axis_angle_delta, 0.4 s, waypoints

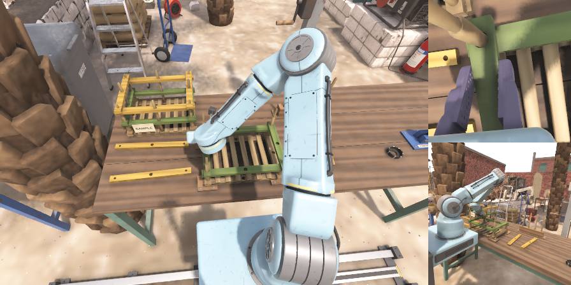R 512 153 107, 64 0 -77, 0 -100 -1, 25. Base. Head -6 54. Camera 12 177 756, 58 -6 -81, -10 -100 0

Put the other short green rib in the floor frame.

position: 0.0 -0.2 0.0; rotation: 0.46 0.88 -0.12 0.1; gripper: 4.4
base: 0.0 0.0 0.0
